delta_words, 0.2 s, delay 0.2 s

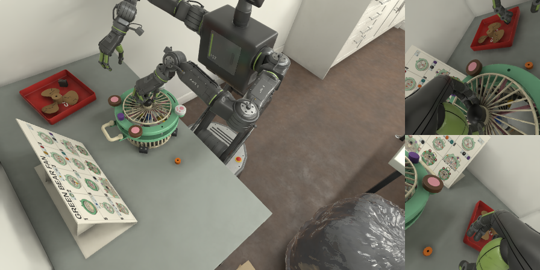R -291 768 933, 1 100 1, -69 1 -73, 42, tips 15 18 124, 24 75 125, 6 75 125, -10 40 66, -21 39 60. L -128 774 744, 2 100 -3, 99 -2 12, 28, tips 16 -24 124, 24 -67 125, 6 -69 126, -10 -43 56, -22 -42 51. Base. Camera 962, 9 79 60, 99 -12 0

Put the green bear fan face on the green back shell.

R right 0 tipaway 0t500501500i500500500m500500500r500500500l500500500 L down 6 tipaway 0 close 15t501484496i499506498m499510496r500500500l501501500 B500500500
